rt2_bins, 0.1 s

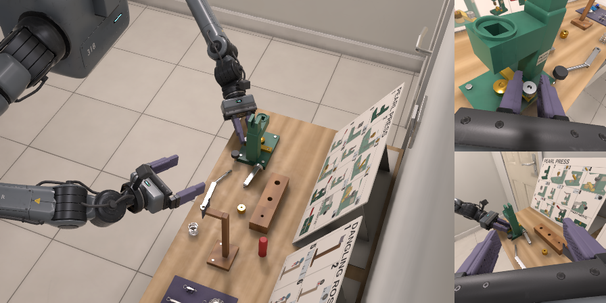R 409 -244 1057, 49 85 -21, 86 -50 0, 94. L 438 102 843, 57 -70 -42, -78 -63 0, 25. Base. Camera 815 -1004 2114, -24 61 -75, 93 37 0

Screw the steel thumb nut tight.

0 128 128 128 128 128 128 0 130 123 128 128 128 128 187 128 128 128
